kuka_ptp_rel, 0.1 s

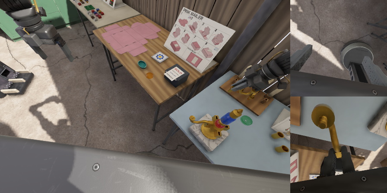R joints 96 61 -101 93 -67 18 48, 532 -396 163, 9 36 -93, -97 23 -1, 14. L joints -36 134 37 107 -71 30 139, 475 422 314, 0 0 -100, 0 -100 0, 110. Torso joints 711. Base. Camera 120 8 633, 54 7 -84, 12 -99 0

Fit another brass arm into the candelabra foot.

R: PTP_REL {A1 1.26, A2 -1.14, A3 -1.27, A4 1.77, A5 -2.02, A6 1.92, A7 -7.51}
R: GRIP(0.0)
L: PTP_REL {A1 -0.05, A2 -0.04, A3 -0.01, A4 0.01, A5 0.04, A6 -0.06, A7 0.00}
